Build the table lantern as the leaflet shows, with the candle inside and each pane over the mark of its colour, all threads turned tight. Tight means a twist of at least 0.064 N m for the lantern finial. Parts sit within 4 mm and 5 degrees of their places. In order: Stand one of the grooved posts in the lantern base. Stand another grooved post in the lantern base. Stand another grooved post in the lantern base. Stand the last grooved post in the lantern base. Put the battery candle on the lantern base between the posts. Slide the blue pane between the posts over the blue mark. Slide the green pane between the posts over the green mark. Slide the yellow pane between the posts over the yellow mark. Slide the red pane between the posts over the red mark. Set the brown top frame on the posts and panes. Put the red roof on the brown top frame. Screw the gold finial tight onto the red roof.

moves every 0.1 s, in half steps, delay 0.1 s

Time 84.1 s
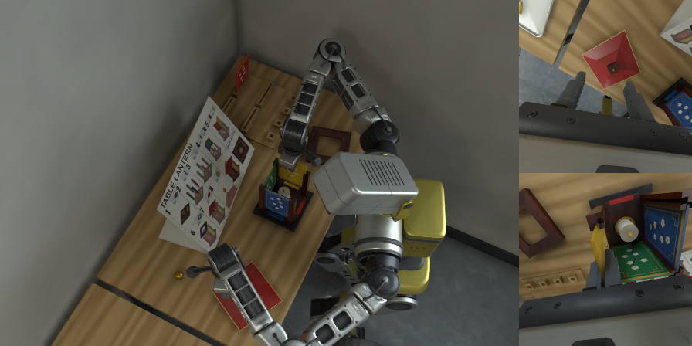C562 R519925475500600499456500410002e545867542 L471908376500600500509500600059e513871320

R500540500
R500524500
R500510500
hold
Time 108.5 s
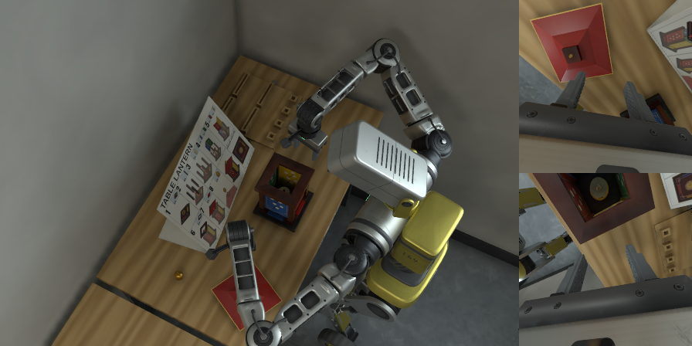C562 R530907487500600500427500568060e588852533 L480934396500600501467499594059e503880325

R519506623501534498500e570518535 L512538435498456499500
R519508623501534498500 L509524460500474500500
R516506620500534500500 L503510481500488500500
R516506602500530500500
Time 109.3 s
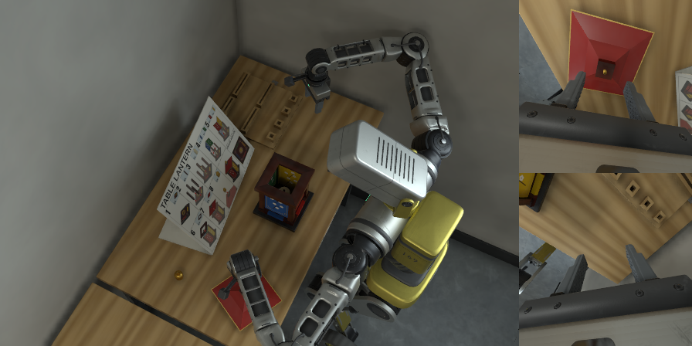C562 R536908528501600500459500591060e606859541 L482941384500600500441500581059e511879318

hold
hold
hold
hold
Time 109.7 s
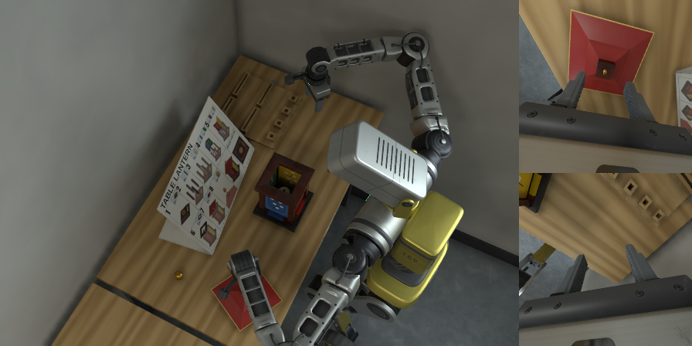C562 R536908528501600500460500592060e606858541 L482941384500600500441500581059e511879318

R498500499
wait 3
L500522500
L501544498
L501554498
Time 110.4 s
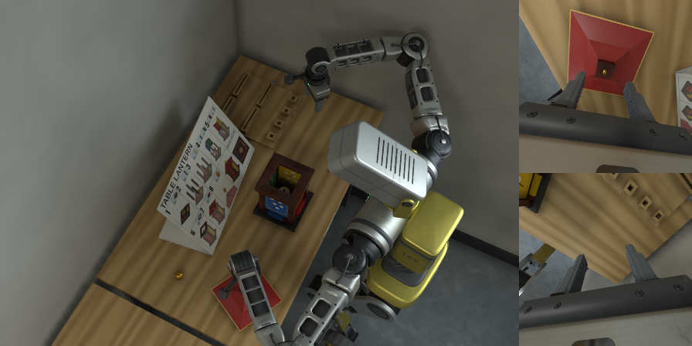C562 R536908528500600500460500592060e606858541 L482943384500600500441500581059e511879318

L500552500
L500540500
L500526500
L500512500
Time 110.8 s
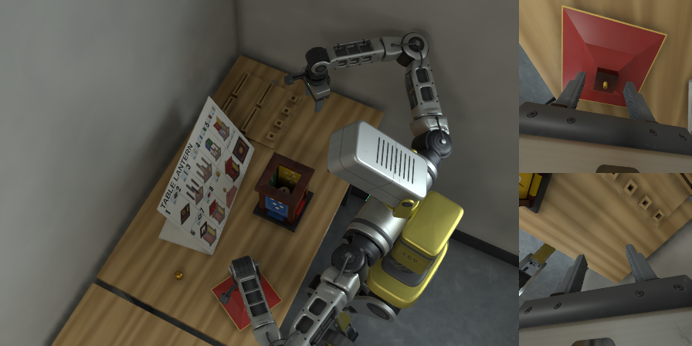C562 R536908528501600500460500592060e606858541 L482953384500600500441500581059e509880320

L500504500
hold
L498500499500500500460
L498500499500500500460
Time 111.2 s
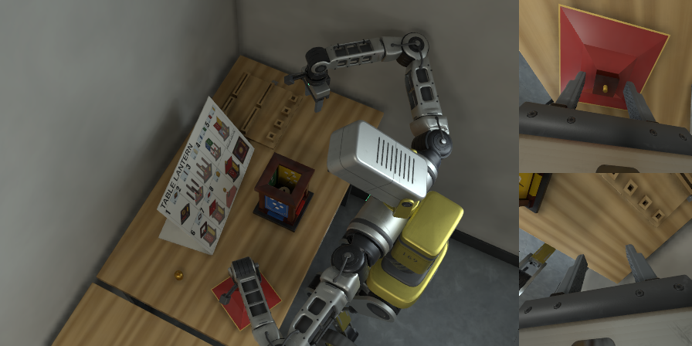C562 R536908528500600500460500592060e606858541 L482955384500600500441500581048e509880320

L500500500500500500460
L500500500500500500490
L500498500500500500490
L500498500500500500490
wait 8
L500476500
L501450503500498500500
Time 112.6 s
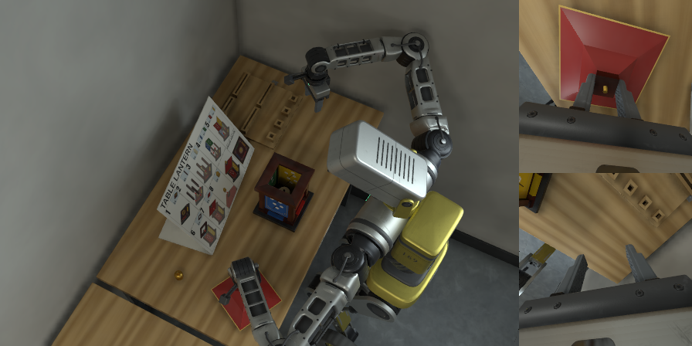C562 R536908528501600500460500592060e606858541 L482955384500600500441500581031e510880320

L502420505500496500500
L503400508500492500500
L505388516500486500500
L510388525498478499500
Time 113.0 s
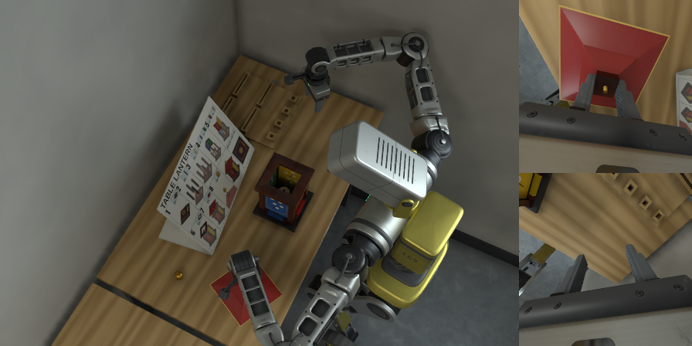C562 R536908528501600500460500592060e606858541 L483936385500600500437500578031e511878319

L514392538498464499500
R500500500 L518400554500450500500
L523416570500434500500e435484564
L528434583500424500500e431474575
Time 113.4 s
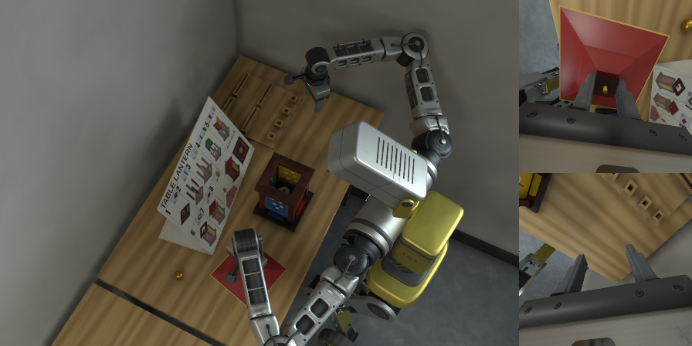C562 R536908528501600500460500592060e606858541 L485916393500600500421500561031e503878325

L530452588500418500500
L531464589500414500500
L532470592502414501500
L532470592502414501500
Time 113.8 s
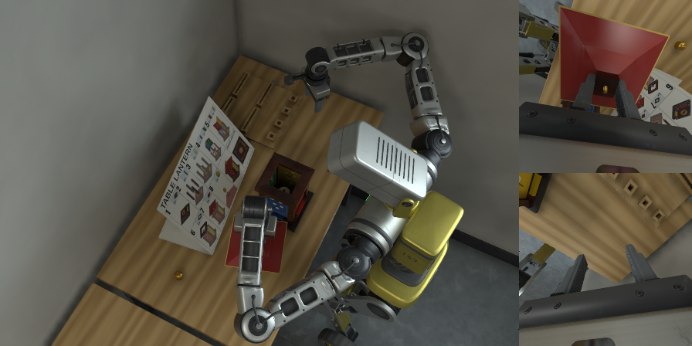C562 R536908528501600500460500592060e606858541 L493904413500600499400500498031e486871348

L531470591500414500500e469460594
L531474589500414500500e480456595
L530478588502414501500e489458590
L530486584502418501500
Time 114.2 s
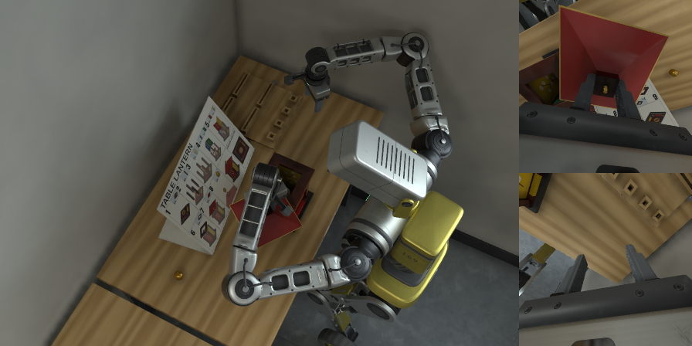C562 R536908528501600500460500592060e606858541 L500899433500600499420500440031e482862368

L524502568500434500500
L517516551500452500500
L509524527502472501500
L504524511503488499500
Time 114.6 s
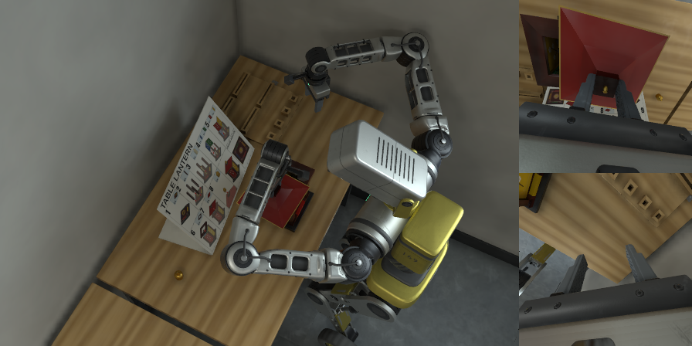C562 R536908528501600500460500592060e606858541 L504899445500600499451499413031e481859379

L502514501
L500504500500500500500
hold
hold
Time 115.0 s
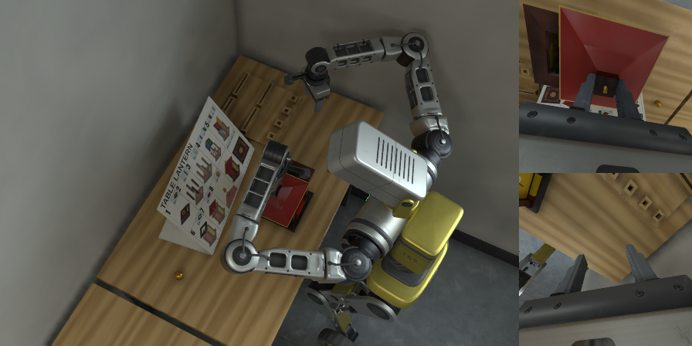C562 R536908528500600500460500592060e606858541 L504903447500600500456500410031e481861380

L509498518
L519498538
L531500560
L535502569
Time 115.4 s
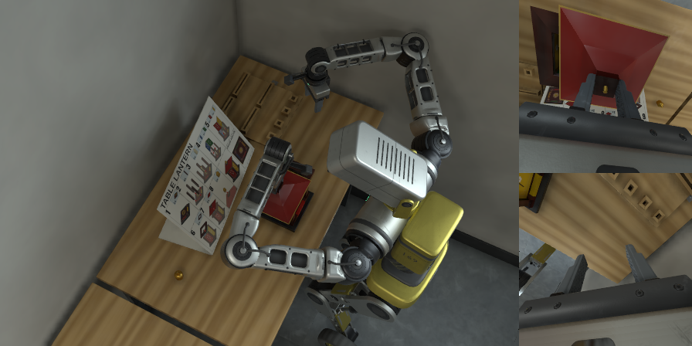C562 R536908528501600500460500592060e606858541 L507903452500600500456500410031e482860388

L529506559
L519512538
L509514518500500500500
L504512506
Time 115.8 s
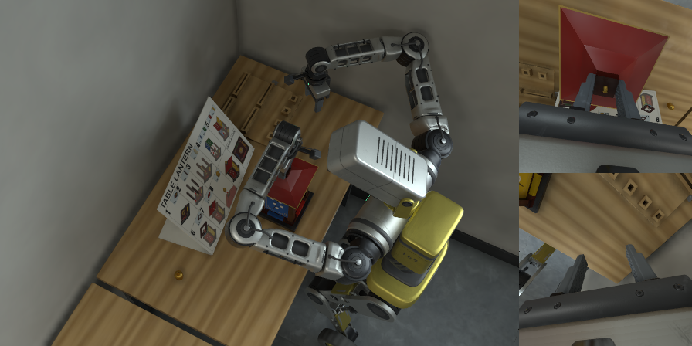C562 R536908528501600500460500592060e606858541 L512905463500600500455500410031e483860398

L500510500
L501510498
L500510500
L500508500
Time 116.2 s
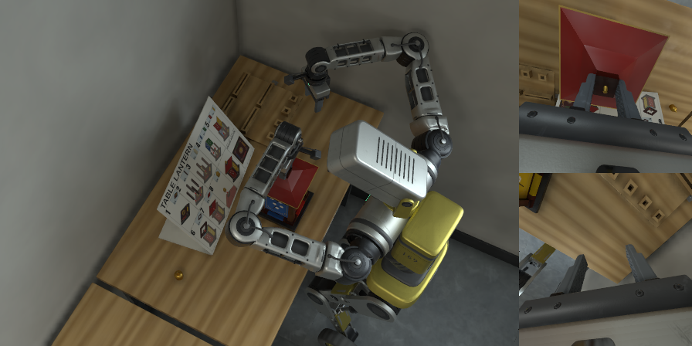C562 R536908528501600500460500592060e606858541 L513907463500600500455500410031e483861398

hold
hold
L498500499
hold
hold
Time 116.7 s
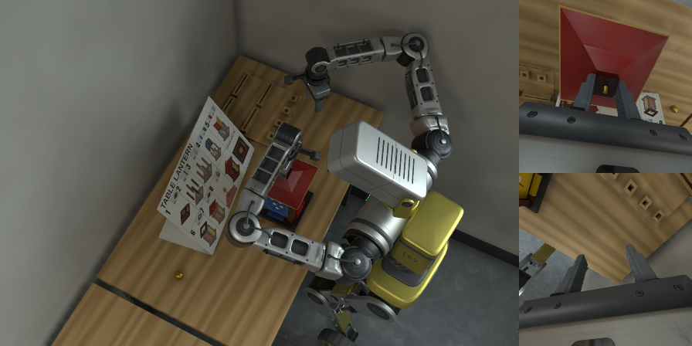C562 R536908528500600500460500592060e606858541 L513908463500600500455500410031e483861398

hold
hold
L501502498
hold
L500502500
hold
hold
hold
L500498500
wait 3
L500500500500500500523
hold
hold
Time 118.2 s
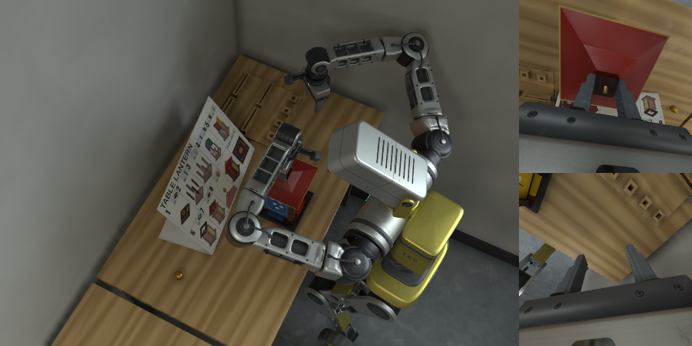C562 R536908528500600500460500592060e606858541 L513908463500600500455500410051e483861398

hold
L500492500
L500470500
L498452499
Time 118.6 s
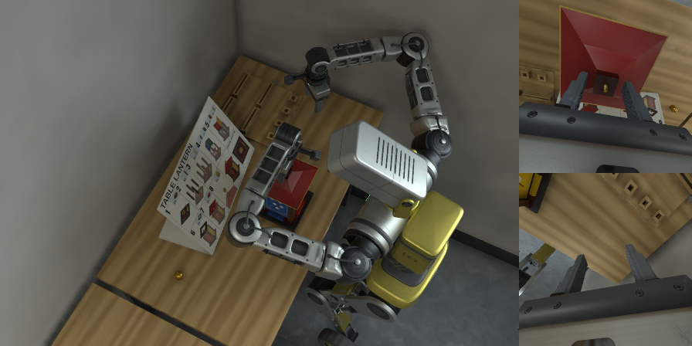C562 R536908528501600500460500592060e606858541 L512906463500600500456500410054e483860398

L494444495500498500500
L481454484500490500500
L456480467500476500500
L434508449500464500500
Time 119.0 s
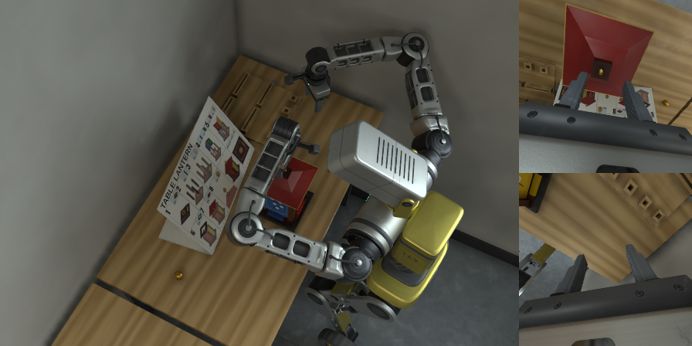C562 R536908528500600500460500592060e606858541 L508897460500600500463500407054e483856393

L418530437500456500500
L410542433500452500500
L409550432498452499500
L409552432500452500500
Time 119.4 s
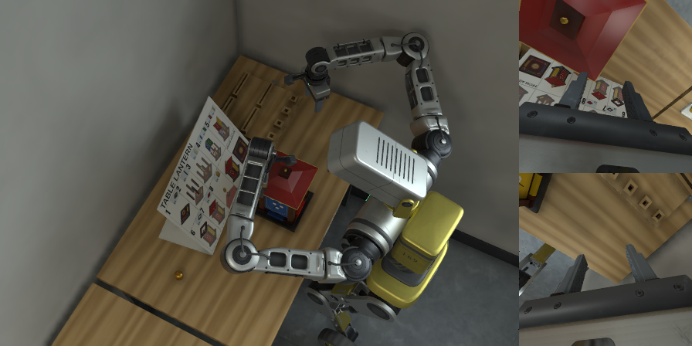C562 R536908528500600500460500592060e606858541 L489905446500600500497500400054e481863375

L411554431499452502500
L411554431499452502500
L410552433500452500500
L409554432500452500500e512518450
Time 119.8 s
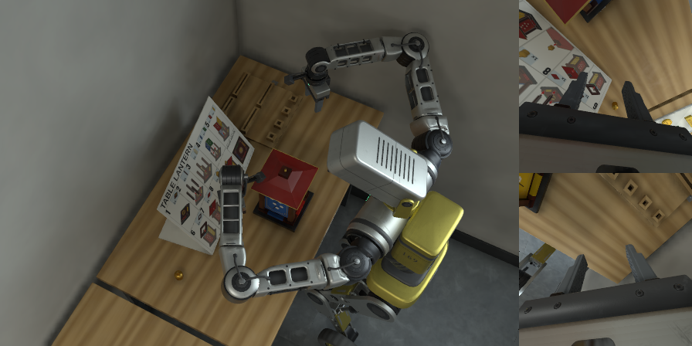C562 R536908528500600500460500592060e606858541 L473915433500600500528500404054e481868364

L410554433499452502500
L410552433499452502500
L411554431500454500500
L411556431500454500500
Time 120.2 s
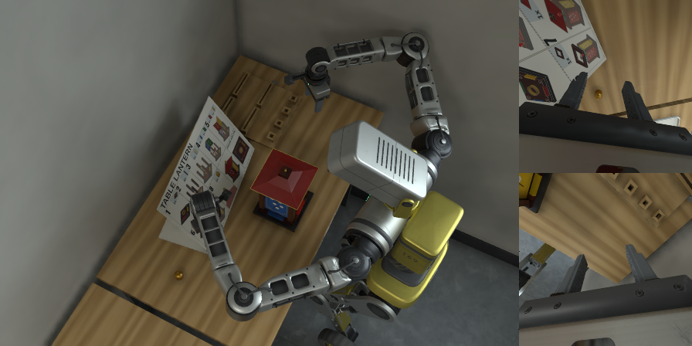C562 R536908528500600500460500592060e606858541 L451928417501600500563500423054e484874353

L414558435499454502500
L418564439499456502500
L425574445499460502500
L441576457500468500500
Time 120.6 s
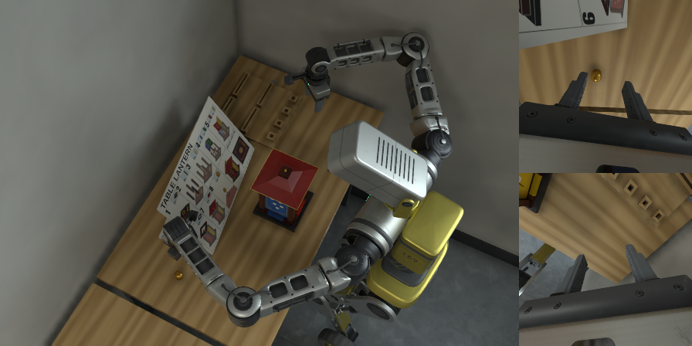C562 R536908528500600500460500592060e606858541 L433942403501600500585499447054e484879353

L463566475500480500500
L483548489
L495524497501498503500
hold
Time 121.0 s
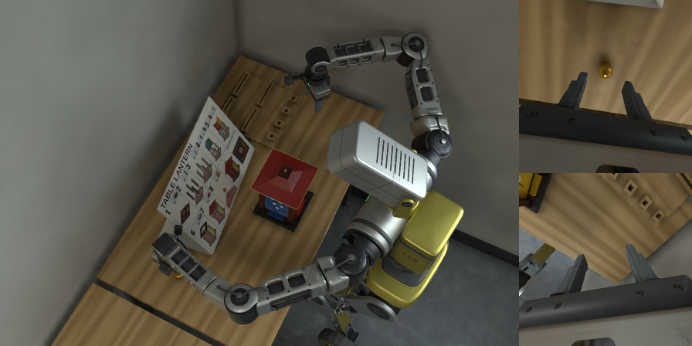C562 R536908528500600500460500592060e606858541 L428953399501600500589499455054e483883355

hold
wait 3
L501498503
hold
hold
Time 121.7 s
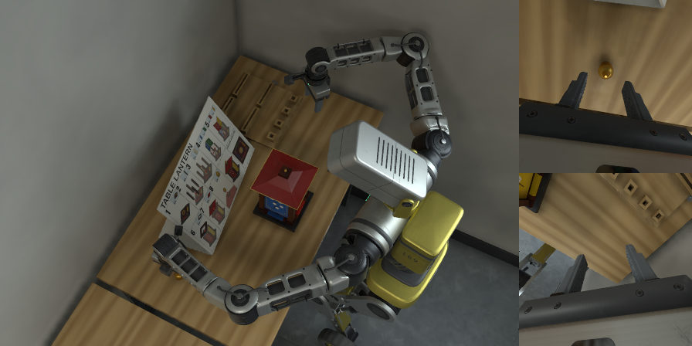C562 R536908528500600500460500592060e606858541 L428953399500600500590500455054e483883355

hold
L500520500
L502542501
L502554501
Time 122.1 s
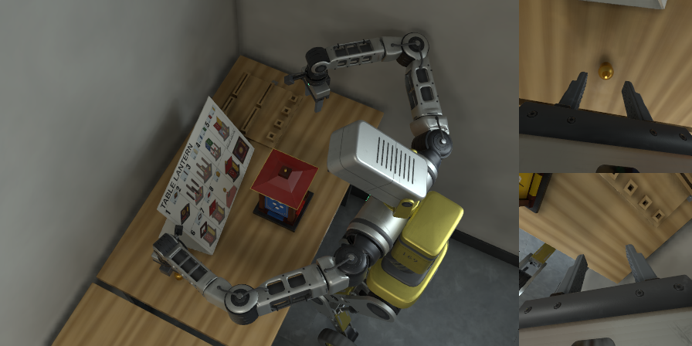C562 R536908528500600500460500592060e606858541 L428955400500600500589500455054e483885356

L499550502
L500538500
L500526500
L500512500
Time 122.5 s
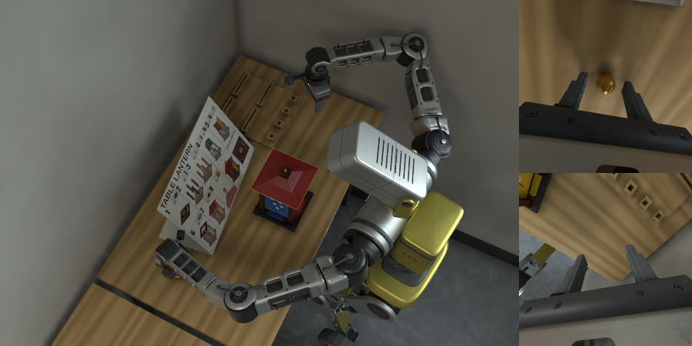C562 R536908528501600500460500592060e606858541 L428964400500600500589500455054e483888357

L500504500
hold
L500500500500500500460
L500500500500500500460
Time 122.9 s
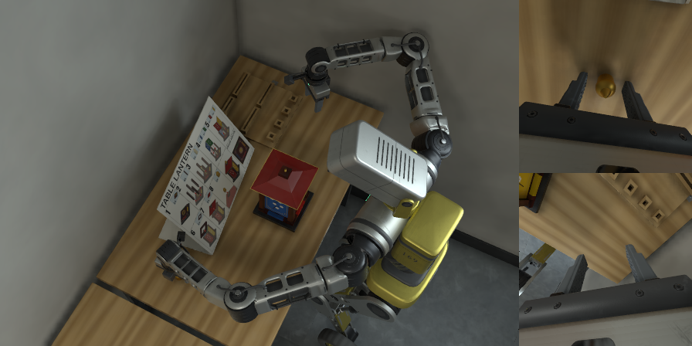C562 R536908528500600500460500592060e606858541 L428966400500600500589500455054e483889358

L500500500500500500460
hold
hold
hold
L502474501
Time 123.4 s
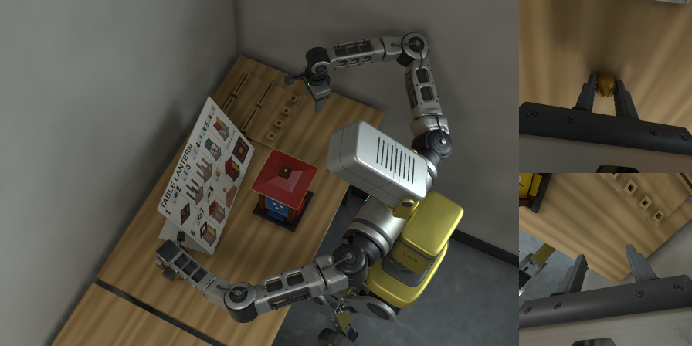C562 R536908528500600500460500592060e606858541 L428966400500600500589500455027e483889358

L504446504e498472490
L518420513500504500500
L535410524498508499500
L548412537500512500500
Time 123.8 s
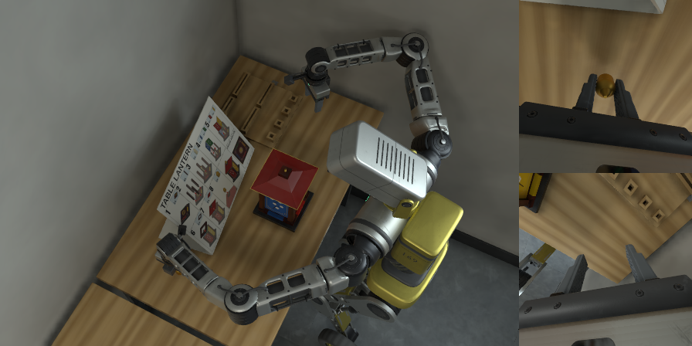C562 R536908528501600500460500592060e606859541 L432951403500600500588500453027e483882354

L559420547500516500500
L570430553499516497500
L575436555499518497500
L576442558501518498500
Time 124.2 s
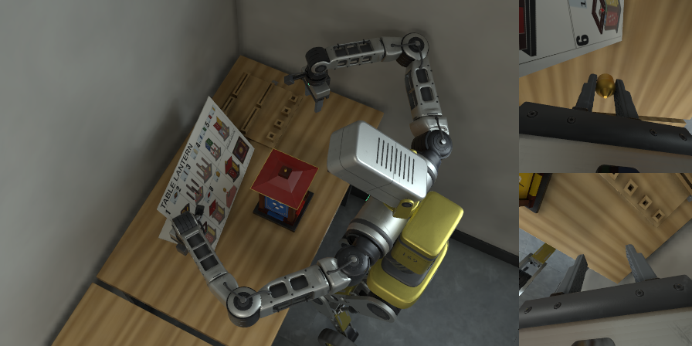C562 R536908528501600500460500592060e606859541 L446935413500600499582500442027e484877352

L577446561500518500500
L579448562500518500500e493474523
L580446560501520498500
L578446559501520498500
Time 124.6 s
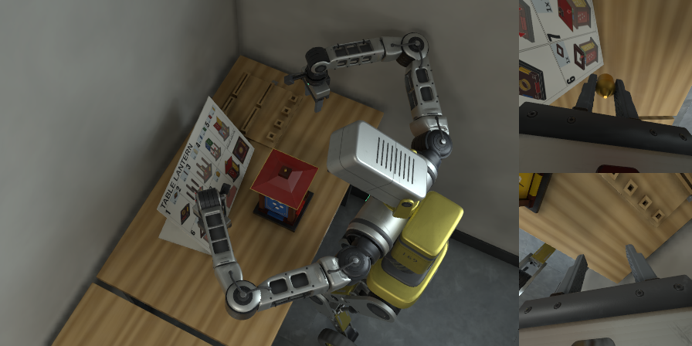C562 R536908528500600500460500592060e606858541 L463923426500600500573500432027e483872357

L578448559501518498500
L579448562500518500500
L580448560500518500500
L578446559498520499500
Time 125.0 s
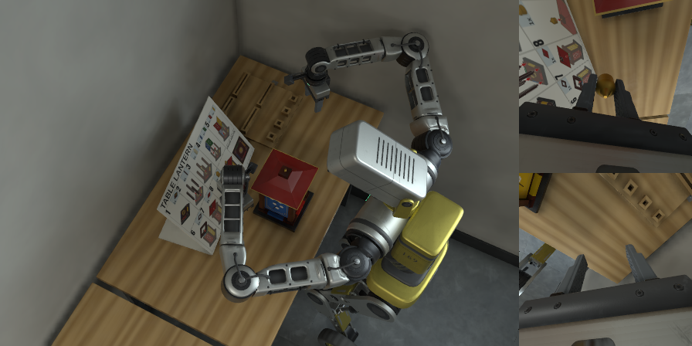C562 R536908528501600500460500592060e606858541 L480912439499600500563500422027e481867367

L578446559501520498500
L579448562501518498500e505460572
L579450562500518500500
L580454560500518500500
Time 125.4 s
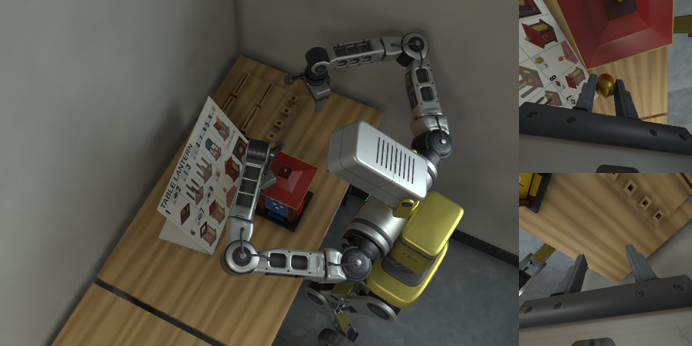C562 R536908528501600500460500592060e606858541 L497901452500600499551500414027e482858383

L578462559501518498500
L566478551501516498500
L552498539500514500500
L529516523
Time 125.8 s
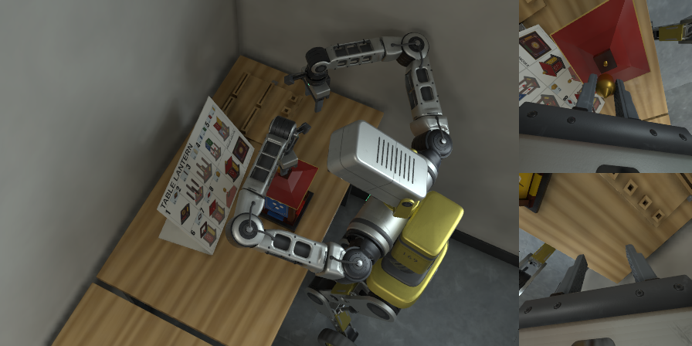C562 R536908528501600500460500592060e606858541 L511896462500600499541499409027e485854397

L509524509
L500518500
hold
hold
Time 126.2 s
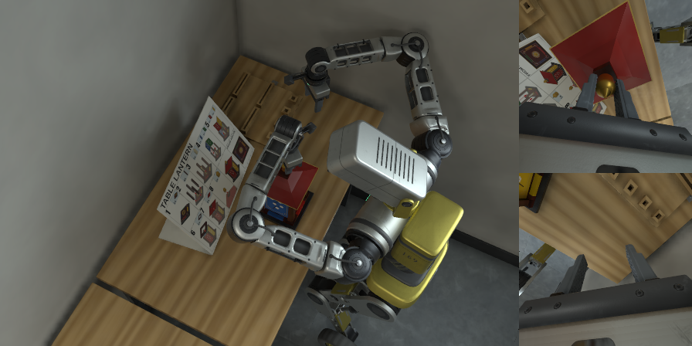C562 R536908528501600500460500592060e606858541 L513899464500600499540500408027e485855398

L500500500
hold
L500502500
L500504500501502498500
L500506500
L500508500
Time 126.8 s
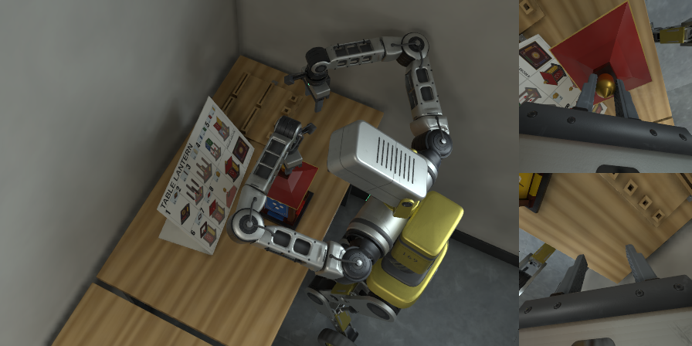C562 R536908528500600500460500592060e606858541 L513900464501600500539500408027e485856398

L500510500
L500512500
L500512500
L500510500
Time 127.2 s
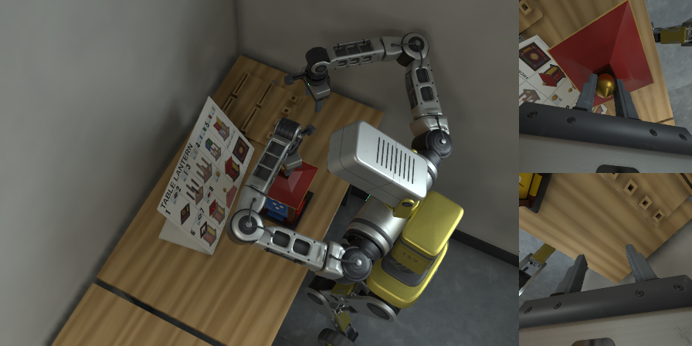C562 R536908528500600500460500592060e606858541 L513903464501600500539500408027e484857398

hold
hold
hold
L500500500499532502506
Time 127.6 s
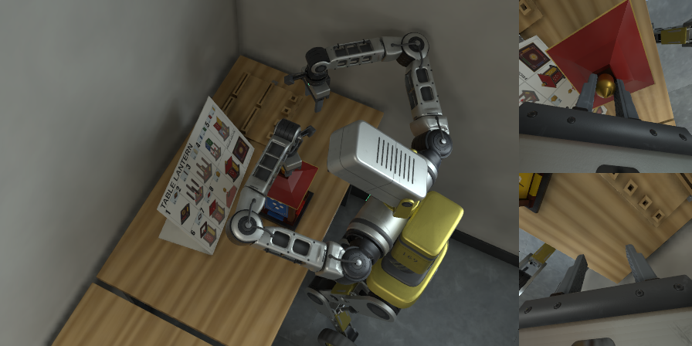C562 R536908528500600500460500592060e606858541 L513903464501600500539500408027e484858398

L500500500499568502500
L500500500500596500500
L500502500500610500500
L501502498500618500500
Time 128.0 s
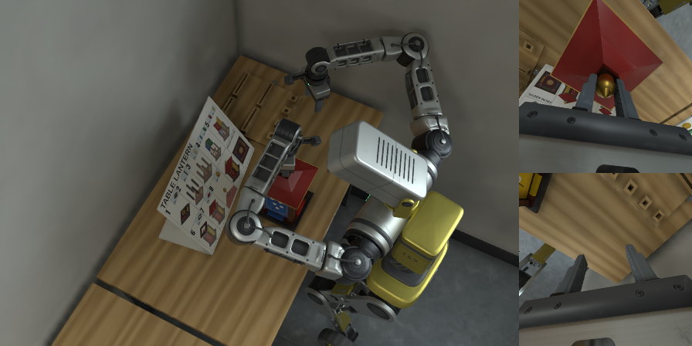C562 R536908528500600500460500592060e606858541 L513903463500600500477500403027e483861399

L501502498500620500500
L500502500500620500500e497512501
L500502500500620500500e503490499
L500502500500618500500
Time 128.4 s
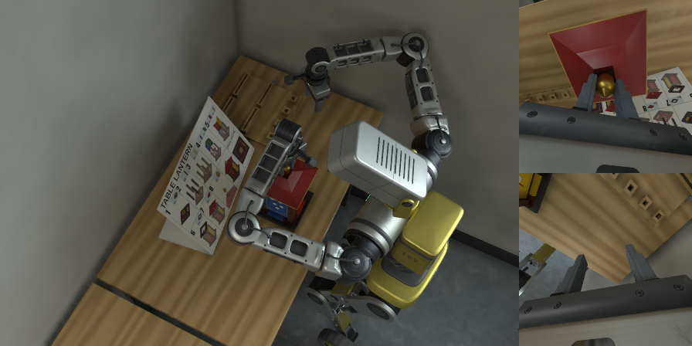C562 R536908528501600500460500592060e606858541 L513903463500600500410500456027e483862399

L500502500500618500500
L500502500500620500500e500498500
L501502498498620499500e502488496
L501502498498620499500
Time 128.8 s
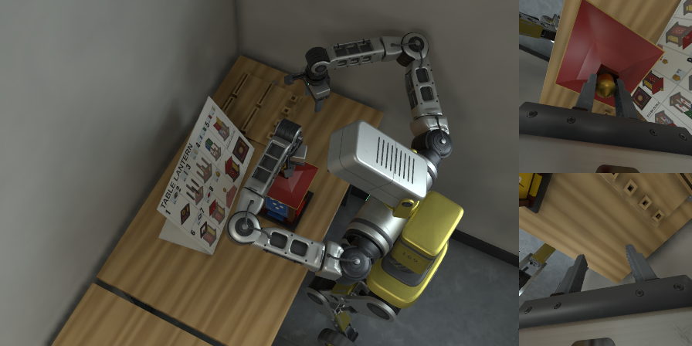C562 R536908528500600500460500592060e606858541 L513903463500600500409500541027e483862399

L500502500500620500500e499508502
L500502500500620500500e499498497
L500502500500620500500
L500502500500620500500
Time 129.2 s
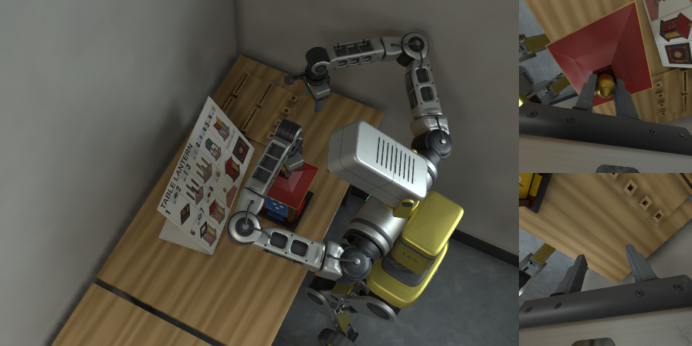C562 R536908528500600500460500592060e606858541 L513903463499600500474500597027e483863399

L500502500498620499500e500500500
L500502500498620499500e502490496
L500502500500618500500
L500502500500618500500e499508502
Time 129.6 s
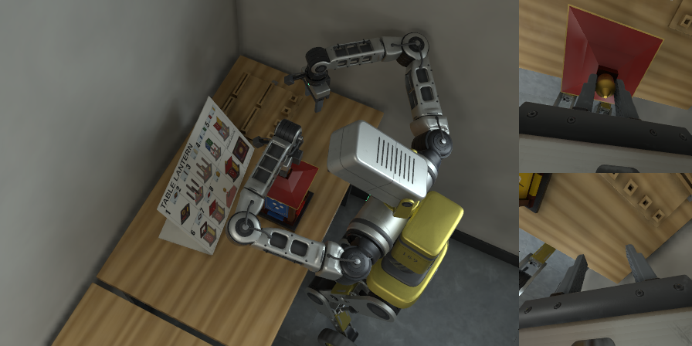C562 R536909528500600500460500592060e606859541 L512903463500600501558500582027e483863399

L500502500498616499500e501492498
L500502500498594499500
L500502500500566500500
L500500500500534500500
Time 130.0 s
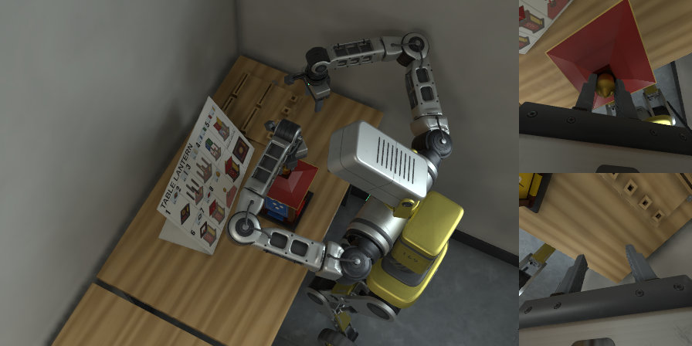C562 R536908528500600500460500592060e606858541 L512903463500600500596500527027e483863399

hold
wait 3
L500502500
L499502497
hold
